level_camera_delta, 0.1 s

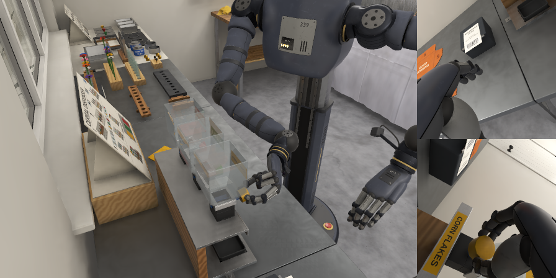R 75 621 646, -91 19 -36, 36 0 -93, 28, tips 15 24 124, 23 66 125, 6 66 125, -10 43 56, -22 42 51. L 398 654 604, 0 100 0, 85 0 52, 96, tips 15 23 117, 22 -117 118, 4 -118 118, -12 -118 115, -28 -115 95. Base. Camera 819, -3 56 83, 100 5 0

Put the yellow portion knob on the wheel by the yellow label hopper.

R497500499500501500485t500521494i499492498m500488495r500500500l501499500 L500500500t500500500r500500500l500500500 B500500500
